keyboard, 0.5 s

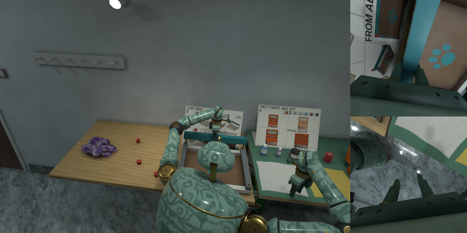R 589 856 726, 0 100 -1, 86 0 51, 46. L 276 891 1227, 0 100 0, -16 0 -99, 30. Base. Camera 1834, 0 51 86, 100 0 0

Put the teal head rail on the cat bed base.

L> a2 f8 x10
